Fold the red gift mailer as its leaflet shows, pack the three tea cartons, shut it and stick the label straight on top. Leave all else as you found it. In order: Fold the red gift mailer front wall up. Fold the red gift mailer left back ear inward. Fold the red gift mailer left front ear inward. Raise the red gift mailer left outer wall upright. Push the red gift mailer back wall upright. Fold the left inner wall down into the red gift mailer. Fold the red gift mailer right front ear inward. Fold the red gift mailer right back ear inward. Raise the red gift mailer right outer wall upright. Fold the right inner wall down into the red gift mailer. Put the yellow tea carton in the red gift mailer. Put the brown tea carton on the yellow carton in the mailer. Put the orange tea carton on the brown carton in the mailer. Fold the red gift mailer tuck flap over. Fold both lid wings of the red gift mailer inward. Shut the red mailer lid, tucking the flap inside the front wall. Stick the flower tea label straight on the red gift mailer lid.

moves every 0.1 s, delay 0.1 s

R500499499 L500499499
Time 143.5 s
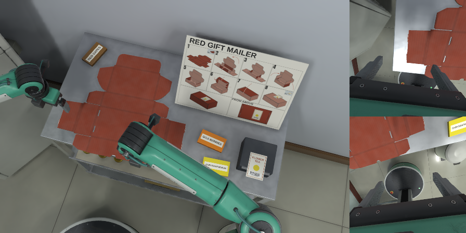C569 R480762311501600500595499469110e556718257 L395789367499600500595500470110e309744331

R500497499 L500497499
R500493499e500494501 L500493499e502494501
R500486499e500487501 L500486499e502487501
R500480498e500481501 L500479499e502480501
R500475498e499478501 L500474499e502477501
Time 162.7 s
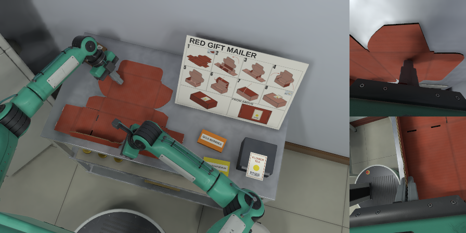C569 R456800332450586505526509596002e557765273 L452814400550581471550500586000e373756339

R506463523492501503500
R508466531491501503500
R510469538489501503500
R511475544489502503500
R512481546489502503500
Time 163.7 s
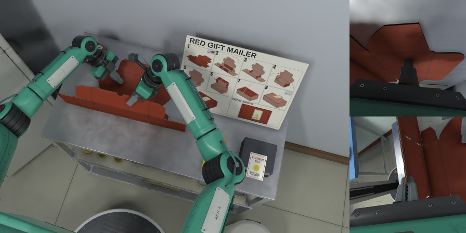C569 R465775366441576472521548585002e539745298 L452814401550582471550500587000e373756339

R510513532508502498500e486488510
R509516526509502497500 L500504497500501501500
R507517520509502497500
R505513511
hold
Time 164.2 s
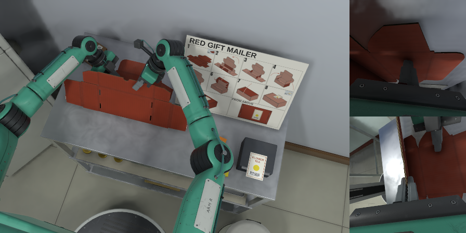C569 R469779382443580480523539589002e531739304 L452814400550582471551499586000e373756339

hold
hold
R502507499 L497494504
R502508500 L492483511
R502509501502501499500 L486469518
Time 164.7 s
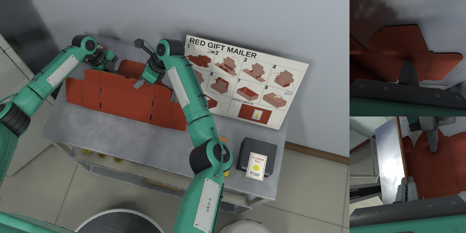C569 R470780383443580481524538589002e531739304 L451812403549582471551500586000e373755340

R502509502 L481461519
R503511504503501499500 L475460517500499500500e492476511
R503514506503501499500 L469463514501497501500
R503517509503500499500 L466465511501493502500
R503518510503500499500 L465467509501489503500
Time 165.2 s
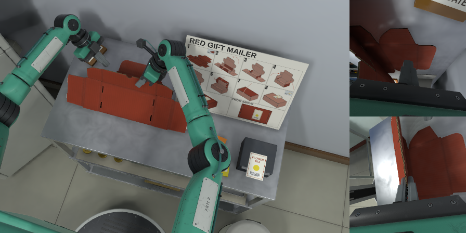C569 R471785387443581484525535590002e528739305 L437793412550583474547500589000e365745343

R503519509504500499500 L465469507501487504500
R503521507 L467472507502487504500
R502519503502500499500 L474476506501489503500
R500514498 L480482504501492503500
R499500493498500500500 L490490502
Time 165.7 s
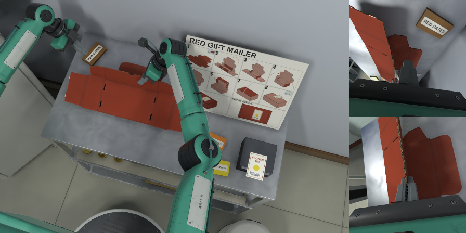C569 R472789391444582486525532592002e523738307 L422780416549586486528500596000e351741341

R498488487495500501500 L497495500
R496479477492500501500 L501498498500500500500
R494474469491500502500e519503494
R492475461490500502500
R489480455490500502500
